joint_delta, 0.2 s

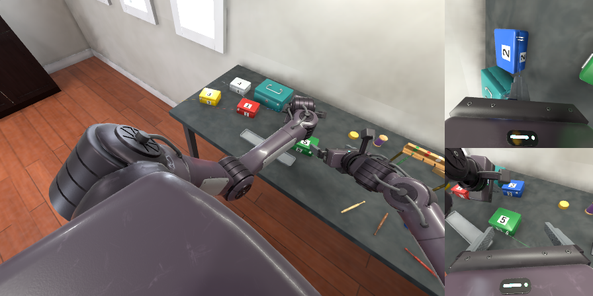R joints 53 17 -67 77 -29 -24 -119, 638 115 958, 55 60 -58, 74 -67 0, 110. L joints 36 -2 -1 61 42 -51 76, 725 336 910, 56 39 -73, -66 -32 -68, 0. Torso joints 780. Camera 105 57 1482, 38 46 -80, 77 -64 0

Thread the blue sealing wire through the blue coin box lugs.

R495515501517499500502500 L507497504479495513510501
